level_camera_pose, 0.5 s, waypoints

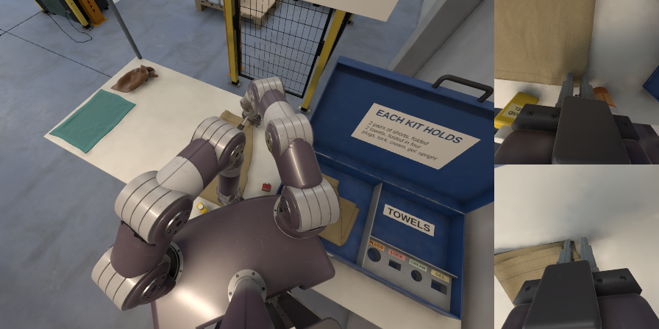R 40 834 647, 14 96 26, 89 0 -47, 18. L -60 838 208, 0 100 0, 88 0 -47, 16. Base. Head -20 64. Camera 1657, 0 90 44, 100 0 0
R510709412514596526589500453018 L485710302500600500588500453016 B500500500 E500500

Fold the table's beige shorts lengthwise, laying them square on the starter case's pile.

R508700411514596526589500454018 L483702305501600500588500453016 E501500
